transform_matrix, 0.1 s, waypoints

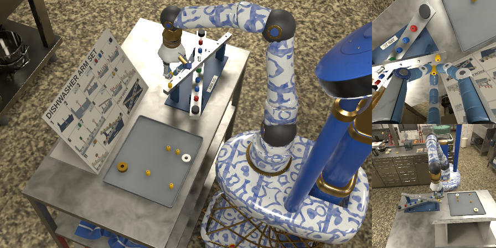R 472 -105 182, 1 1 -100, 87 49 1, 10, tips 0 -13 146, 11 7 146, -11 6 146. Base. Camera 82 837 1360, 18 -53 -83, -93 -37 3
matrix: -0.488 0.873 0.007 0.472 0.873 0.488 0.006 -0.105 0.001 0.009 -1.000 0.182; gripper: 0.010; thumb: 0.000 -0.013 0.146; index: 0.011 0.007 0.146; middle: -0.011 0.006 0.146
base: 0.000 0.000 0.000

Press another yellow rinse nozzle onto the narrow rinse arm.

matrix: -0.487 0.873 0.003 0.459 0.873 0.487 0.002 -0.148 0.000 0.004 -1.000 0.175; gripper: 0.000; thumb: 0.000 -0.003 0.141; index: -0.001 -0.002 0.139; middle: 0.001 -0.001 0.139
